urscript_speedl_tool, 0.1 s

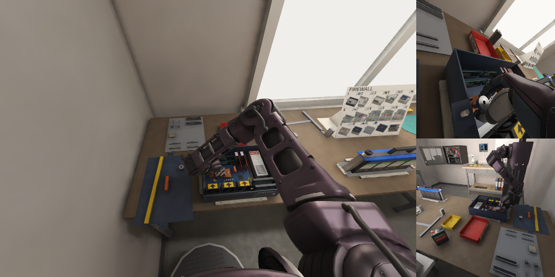R 14 601 339, 0 100 0, 72 0 69, 29, tips 13 18 105, 20 59 105, 5 60 105, -8 34 51, -18 33 46. Base. Head -12 48. Camera 663, 0 74 67, 100 0 0

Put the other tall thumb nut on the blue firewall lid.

speedl(in_tool([0.000, 0.000, 0.000, 0.01, 0.02, 0.06]), a=5)
rq_move(164)
set_thumb([0.000, 0.000, 0.000])
set_index([0.000, 0.000, 0.000])
set_middle([0.000, 0.000, 0.000])
set_ring([-0.005, 0.004, 0.011])
set_little([0.000, -0.005, 0.011])
set_base([0.000, 0.000, 0.00])
set_head([0.00, 0.00])
